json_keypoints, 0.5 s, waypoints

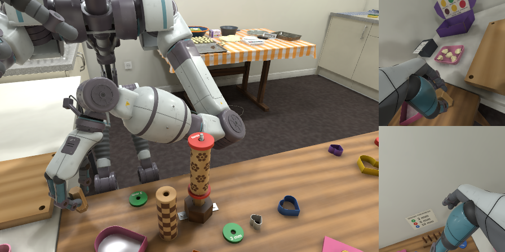R 652 -79 467, 35 69 -63, 90 -43 4, 119, tips 21 -14 152, 30 130 154, 6 130 155. L 546 -121 77, 0 0 -100, -78 62 0, 17, tips 21 -40 152, 34 -79 155, 9 -76 153. Camera 1022 5 539, -80 28 -54, 32 95 1
{"right": {"points": [609.2, -161.8, 542.6, 588.8, -49.2, 464.2, 714.4, -108.5, 469.7], "thumb": [21.3, -13.5, 151.9], "index": [29.9, 129.6, 153.6], "middle": [5.7, 130.2, 154.5]}, "left": {"points": [545.8, -120.8, 197.1, 531.7, -109.2, 77.0, 561.0, -132.5, 77.2], "thumb": [20.6, -39.6, 152.3], "index": [33.6, -79.3, 154.8], "middle": [8.8, -75.6, 152.9]}}

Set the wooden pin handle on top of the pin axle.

{"right": {"points": [609.6, -161.4, 542.9, 588.8, -49.1, 464.3, 714.6, -108.0, 469.6]}, "left": {"points": [546.2, -120.8, 200.6, 538.1, -114.0, 80.5, 555.3, -127.8, 80.6], "thumb": [23.6, -47.5, 150.3], "index": [32.6, -71.3, 152.8], "middle": [8.8, -74.6, 152.9]}}
